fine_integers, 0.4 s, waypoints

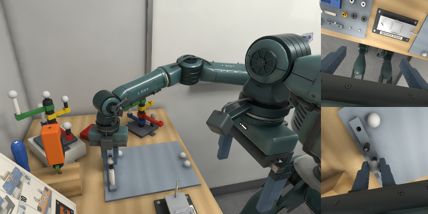R 617 -259 56, 1 0 -100, -97 26 -1, 22. L 412 78 272, 0 0 -100, 0 -100 0, 110. Base. Camera 645 306 555, -28 -84 -47, -96 29 5
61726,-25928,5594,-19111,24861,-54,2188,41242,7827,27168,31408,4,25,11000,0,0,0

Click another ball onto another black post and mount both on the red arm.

61009,-26455,8148,-19153,24921,-28,30,41385,7772,27144,31414,5,0,11000,-13,-1,0
